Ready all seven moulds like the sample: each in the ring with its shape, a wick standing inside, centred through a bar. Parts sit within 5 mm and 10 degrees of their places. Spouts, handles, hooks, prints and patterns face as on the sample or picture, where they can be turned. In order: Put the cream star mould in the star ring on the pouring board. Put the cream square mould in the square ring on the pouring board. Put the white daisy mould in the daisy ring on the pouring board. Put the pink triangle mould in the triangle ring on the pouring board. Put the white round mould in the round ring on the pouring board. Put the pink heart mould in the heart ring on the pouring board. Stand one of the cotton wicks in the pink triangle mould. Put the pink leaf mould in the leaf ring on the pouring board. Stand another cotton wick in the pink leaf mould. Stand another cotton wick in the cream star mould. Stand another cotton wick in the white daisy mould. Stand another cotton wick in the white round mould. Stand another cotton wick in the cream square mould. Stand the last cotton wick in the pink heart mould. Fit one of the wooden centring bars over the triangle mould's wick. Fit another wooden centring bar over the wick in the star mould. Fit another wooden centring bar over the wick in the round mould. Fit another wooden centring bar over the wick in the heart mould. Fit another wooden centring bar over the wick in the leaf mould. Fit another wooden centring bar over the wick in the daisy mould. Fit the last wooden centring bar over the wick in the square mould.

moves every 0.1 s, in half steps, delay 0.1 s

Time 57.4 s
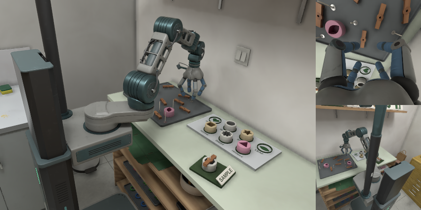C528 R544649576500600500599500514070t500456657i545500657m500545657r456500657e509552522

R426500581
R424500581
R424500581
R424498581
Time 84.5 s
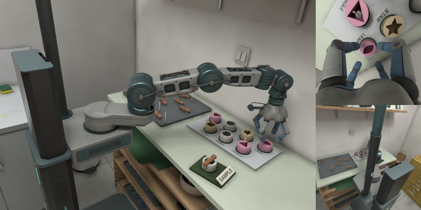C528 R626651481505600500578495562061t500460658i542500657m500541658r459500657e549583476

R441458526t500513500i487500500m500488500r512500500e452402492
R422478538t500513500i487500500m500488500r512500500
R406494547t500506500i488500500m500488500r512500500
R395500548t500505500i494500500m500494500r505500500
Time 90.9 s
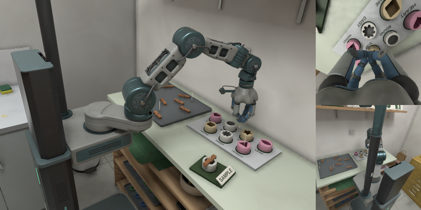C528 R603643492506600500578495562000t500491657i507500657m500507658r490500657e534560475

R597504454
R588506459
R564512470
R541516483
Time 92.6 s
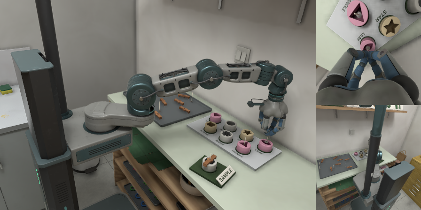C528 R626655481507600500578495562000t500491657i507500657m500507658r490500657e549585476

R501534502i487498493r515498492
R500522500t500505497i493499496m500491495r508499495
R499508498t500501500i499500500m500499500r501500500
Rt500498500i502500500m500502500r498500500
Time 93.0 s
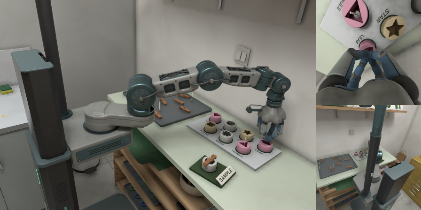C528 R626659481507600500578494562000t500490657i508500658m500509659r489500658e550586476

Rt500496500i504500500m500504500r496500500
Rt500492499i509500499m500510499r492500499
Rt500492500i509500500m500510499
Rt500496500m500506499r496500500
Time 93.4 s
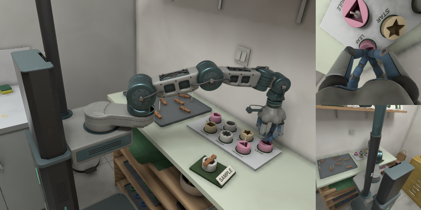C528 R626659481507600500578494562014t500483657i515500657m500516658r483500657e550586476

Rt500499501
hold
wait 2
R500478500
R499456502t500499500i501500500m500501500
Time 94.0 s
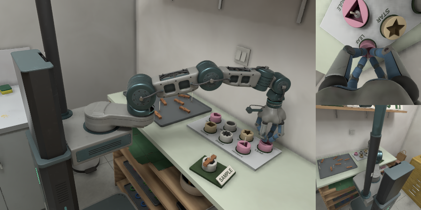C528 R626658481507600500578495562017t500482658i518500657m500518657r481500658e550585476

R489440520
R477438540e481452514
R460454568e470438524
R449478586e466440531
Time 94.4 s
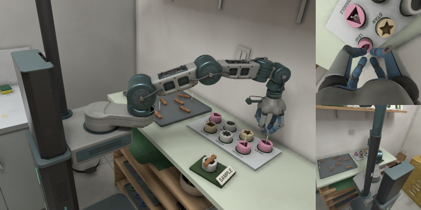C528 R623646487507600500578494562019t500481658i519500657m500519657r481500658e545576479

R443494596499500502500
R442498599
R442500599501500504500
R444500598
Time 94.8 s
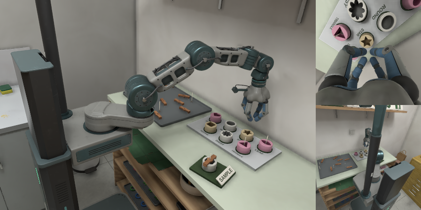C528 R611645507506600500578495562019t500481658i519500657m500519657r481500658e538566488

R443500596
R443500596501500502500
R444498598
R443500596499500504500e479498548
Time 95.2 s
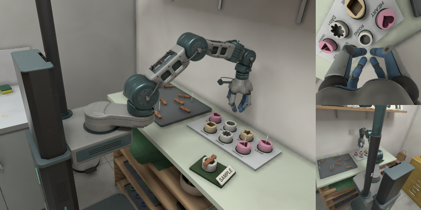C528 R597645530505600500578496562019t500481658i519500657m500519657r481500658e532562497

R444500598e479502548
R443502596e480502550
R444500598501500502500
R443500596
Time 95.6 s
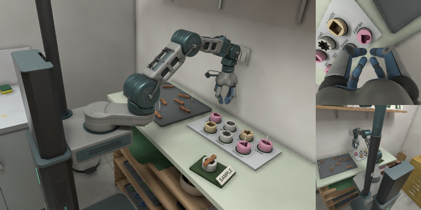C528 R586645548503600499579498562019t500481658i519500657m500519657r481500658e527563508

R445500596501500502500
R443500596501500504500
R443500596
R444500598
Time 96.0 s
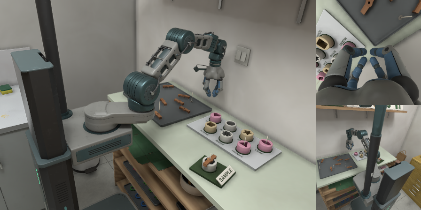C528 R573645571501600500579499562019t500481658i519500657m500519657r481500658e523564521

R444500598501500502500
R445504596
R449514588e482534560
R456524576
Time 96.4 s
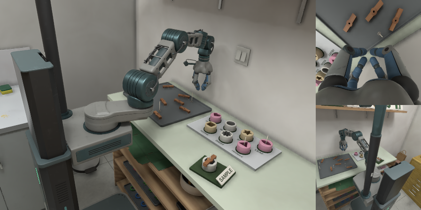C528 R562646589500600500579500562019t500481658i519500657m500519657r481500658e518569534

R472532546
R489532520
R499522504
hold
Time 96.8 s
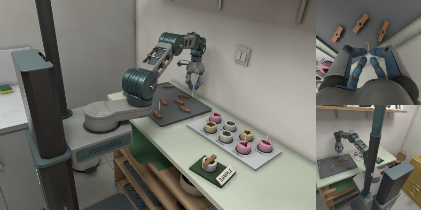C528 R557652598500600500579500562019t500481658i519500657m500519657r481500658e517574539

R498502501
hold
hold
hold
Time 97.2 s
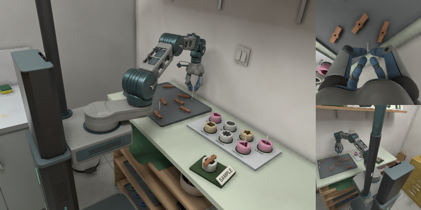C528 R557652598501600500579500562019t500481658i519500657m500519657r481500658e517573539

R499512498
R497526497
R497536497
R498538499t500505500i495500500m500496500r505500500
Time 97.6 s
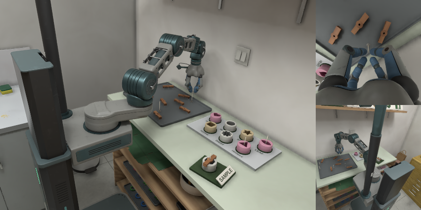C528 R557657597500600500579500562019t500481658i519500657m500519657r481500658e517575539

R500530500
R500522500t500506500i495500500m500496500r505500500
R500512500501500502500t500506500i495500500m500495500r505500500
Rt500506500i495500500r505500500
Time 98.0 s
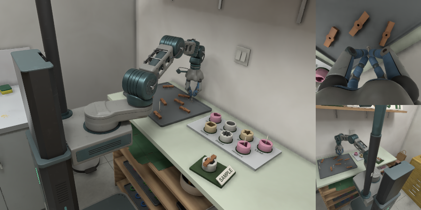C528 R557662597500600500579500562008t500488658i513500658m500515657r487500658e518577540

Rt500506500i495500500m500495500r506500500
Rt500506499i494500499m500495500r506500499
Ri494500500m500494500r506500499
Ri495500499m500493499
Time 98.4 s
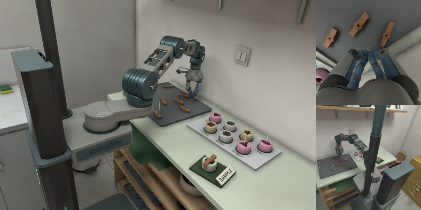C528 R557662597500600500579500562000t500492659i509500659m500511659r490500659e518577540

R500496500t500506497i494500496m500493496r508500496
R500480500t500509495i488500492m500488492r514500492
R500460500t500512493i484500490m500484489r518500489
R503434495
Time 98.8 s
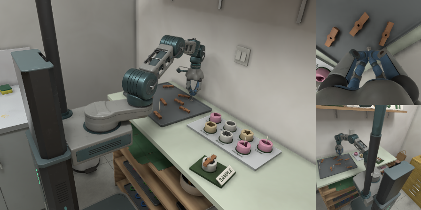C528 R557656597500600500579500562000t500494658i508500657m500510658r492500658e518575539

R509418483i485500491
R526430455
R542456425r516500490
R553482405
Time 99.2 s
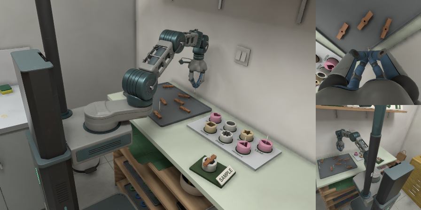C528 R563644586500600500579500562000t500494657i508500657m500511658r492500658e519567532

R555494400e525480432
R554500400e525488432
R554500400
R555498400498500501500
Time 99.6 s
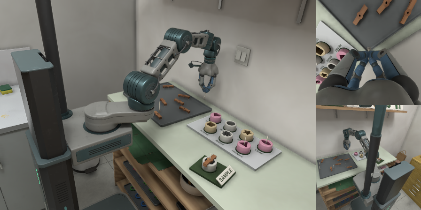C528 R573644568500600500579500562000t500494657i508500657m500511658r492500658e524563517

R556500402
R556500402
R555500400
R555498398t500509495i485501491r516501490
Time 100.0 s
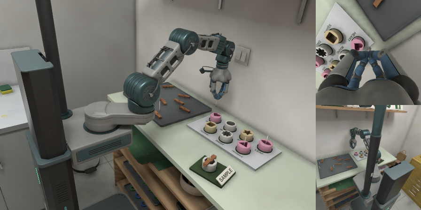C528 R585643547499600500579501562000t500494657i508500657m500511658r492500658e529562506

R555500400
R555500400
R555500400e526516446
R555500400499500498500i485501491r516501490
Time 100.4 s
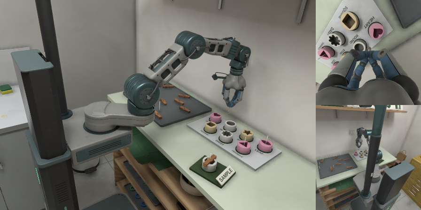C528 R597643525499600500579501562000t500494657i508500657m500510658r492500658e534564495

R554500402i485501491r516501490
R551504407i485501491r516501490
R546508417i485501491r516501490
R533514438i485502491r516502491
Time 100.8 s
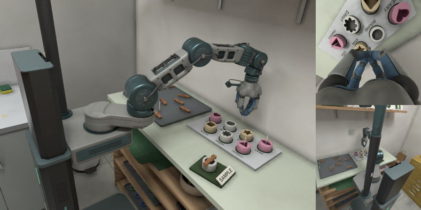C528 R608644506500600500578500562000t500494657i508500657m500510658r491500658e540568486

R522516462i485502491m500483490r516502491
R510512484i485502491r516502491
Ri485502491r517502490
R500500500i485502491r517502490
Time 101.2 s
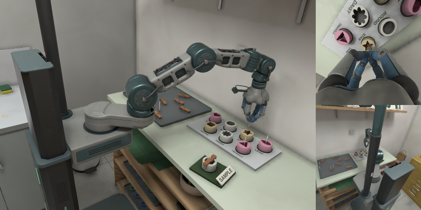C528 R611647500500600500579500562000t500494657i507500657m500510658r491500658e542571484

R500500500i485502491r517502490
Ri485502491r517502490
Ri485502491r517502490
R500502500i485502491r517502490
R498516499i485502491r517502490
R497534497i485502491r517502490
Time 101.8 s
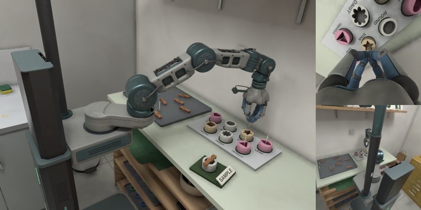C528 R611648500500600500579500562000t500494657i507500657m500510658r491500658e542571483

R499544496i485502491r516502490
R500546500i485502491r516502490
R501538502i485502491r516502491
R500526500t500506496i489502493m500487492r512502493
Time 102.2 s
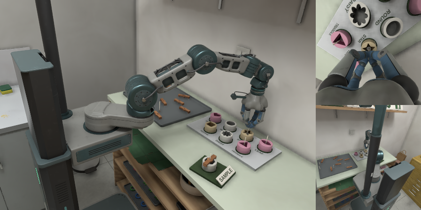C528 R611656500500600499579501562000t500494657i508500657m500510658r491500658e543574483

R500512500t500502499i496501498m500495498r504501498
Rt500499500i501500500m500501500r499500500
Rt500497500i503500500m500503500r497500500
Rt500495500i505500500m500505500r495500500
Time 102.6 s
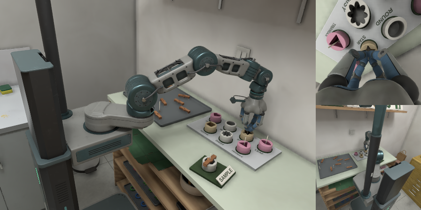C528 R611659500500600500579500562002t500492658i510500657m500512658r489500658e543574483

Rt500489499i510500499m500510499r490500499
Rt500491500i507500500m500506500r493500499
Rt500495500m500502500r497500499
hold
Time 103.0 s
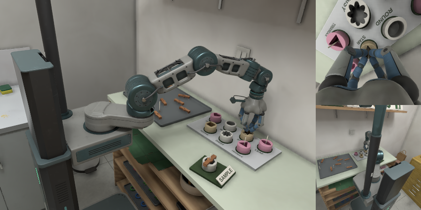C528 R611659500500600500579500562018t500482657i517500657m500519657r482500657e543574483

hold
R500478500
R496456501t500499500i501500500m500501500r499500500
R481440512
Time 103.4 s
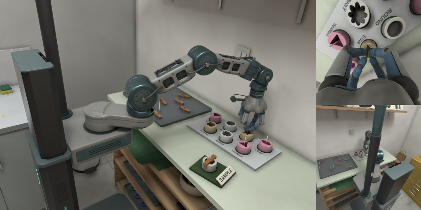C528 R610653500500600500579500562018t500481657i518500657m500519658r482500657e543572483

R459438525i501500500e466454498
R435454542
R415478551
R405494560
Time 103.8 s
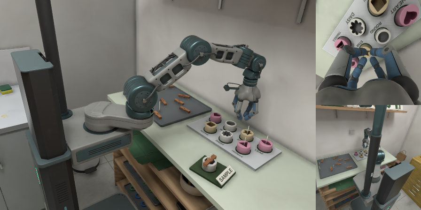C528 R598645508501600499579500562019t500481657i519500657m500519658r481500657e533561484

R403498560
R405498560
R405500560
R406500562
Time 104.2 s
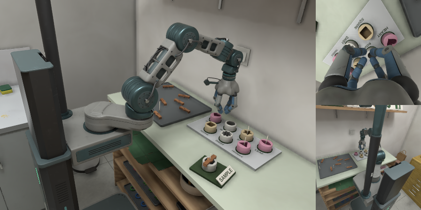C528 R575645522501600499579500562020t500481657i519500657m500519658r481500657e521551487

R405500560
R405500560
R405500560
R405498560
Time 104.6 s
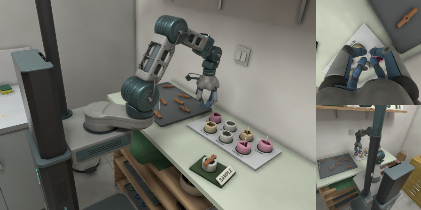C528 R558645533501600499579500562020t500481657i519500657m500519658r481500657e510546490

R407498559
R407500559e465492515
R405500560
R405500558
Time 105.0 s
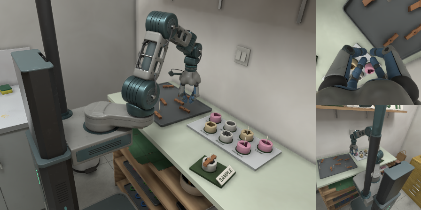C528 R538645545501600499579500562020t500481657i519500657m500519658r481500657e502544494

R405500560
R406502562
R407504559
R414512553501500502500
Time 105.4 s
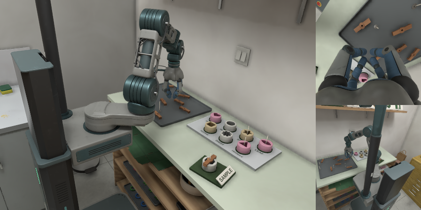C528 R515645560501600499579500562020t500481657i519500657m500519658r481500657e496542501

R426522545
R453530531
R479532515
R495520504
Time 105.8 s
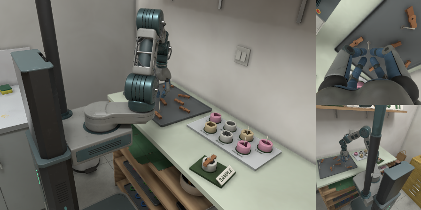C528 R507652565500600499579501562020t500481657i519500657m500519658r481500657e493544508

R499508498
hold
R500500500
hold
R500500500
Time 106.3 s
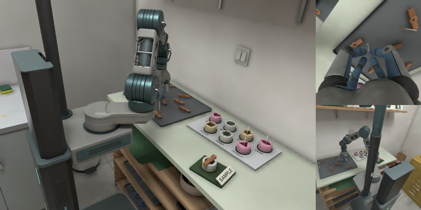C528 R506652565500600500579500562020t500481657i519500657m500519658r481500657e493544509

R500502500
R502514499
R502528499
R502538499
R500538500t500505500i495500500m500495500r504500500
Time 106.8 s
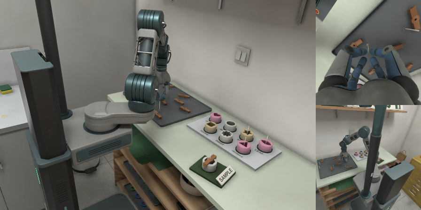C528 R507656565500600499579501562020t500481657i519500657m500519658r481500657e494546511

R500532500
R500522500t500505500m500494500r504500500
R500512500t500505500i495500500m500494500r505500500
Rt500505500i495500500m500494500
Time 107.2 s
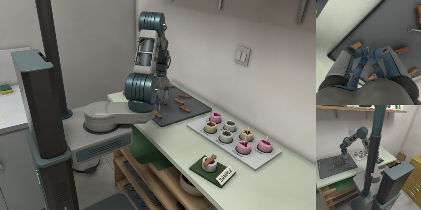C528 R507662565500600499579500562007t500487658i513500657m500513658r486500657e495547514

Rt500505500i495500500m500494500r505500500
Rt500506500i494500500m500494500r505500500
Ri493500499m500494499r506500500
Rr507500499
